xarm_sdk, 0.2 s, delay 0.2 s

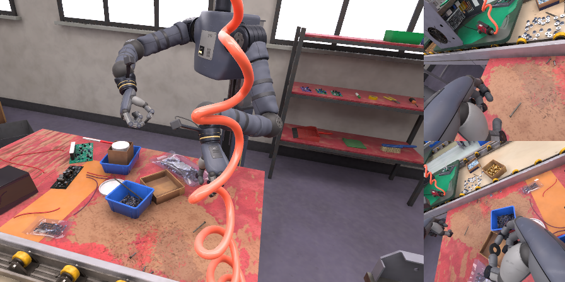R 480 251 989, -58 61 -54, 81 43 -39, 8, tips 17 31 106, 17 65 107, 6 44 69, -10 41 61, -21 40 55. L 415 528 879, 13 -5 -99, -6 -100 5, 20, tips 17 -22 106, 17 -71 108, 6 -44 74, -10 -40 66, -21 -39 60. Camera 733 1003 1330, -50 -73 -45, -84 53 8
right.set_servo_cartesian([479.9, 250.6, 988.6, -143.9, -47.9, 89.4])
right.set_gripper_position(75)
right.move_thumb(17.5, 31.0, 105.8)
right.move_index(17.5, 65.2, 107.4)
right.move_middle(6.5, 43.8, 68.6)
right.move_ring(-9.9, 41.2, 61.0)
right.move_little(-21.4, 40.1, 55.3)
left.set_servo_cartesian([415.3, 527.5, 878.6, 177.3, -7.9, -3.3])
left.set_gripper_position(177)
left.move_thumb(16.7, -22.5, 106.5)
left.move_index(16.7, -71.0, 107.8)
left.move_middle(6.1, -43.9, 74.0)
left.move_ring(-9.7, -39.9, 65.7)
left.move_little(-21.4, -39.2, 59.7)

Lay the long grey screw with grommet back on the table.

right.set_servo_cartesian([489.9, 242.8, 992.2, -155.0, -46.1, 100.6])
right.set_gripper_position(58)
right.move_thumb(17.7, 32.4, 105.1)
right.move_index(17.4, 63.8, 106.8)
right.move_middle(6.5, 43.8, 69.0)
right.move_ring(-10.0, 40.8, 61.3)
right.move_little(-21.1, 40.1, 55.3)
left.set_servo_cartesian([418.5, 544.3, 828.3, 180.2, -0.5, 3.1])
left.set_gripper_position(176)
left.move_thumb(16.7, -22.3, 107.2)
left.move_middle(6.1, -43.9, 73.7)
left.move_ring(-9.8, -39.9, 65.8)
left.move_little(-21.2, -39.2, 59.8)
